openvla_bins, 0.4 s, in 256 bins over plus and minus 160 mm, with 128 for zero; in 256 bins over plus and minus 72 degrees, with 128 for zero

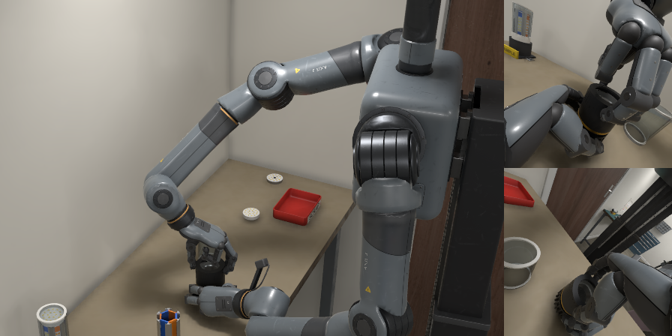R -98 224 1817, -2 88 48, 100 5 -5, 59, tips 17 9 124, 27 85 125, 6 85 125, -14 42 56. L -98 288 1847, -17 1 98, 98 -7 17, 61, tips 17 -7 124, 27 -84 125, 6 -84 125, -14 -43 56. Camera 1198, 3 -87 -50

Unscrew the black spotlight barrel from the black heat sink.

128 125 126 129 105 115 117 128 127 128 128 128 128 128 128 128 128 128 128 128 128 128 128 128 128 122 128 128 128 128 128 128 128 128 128 128 128 128
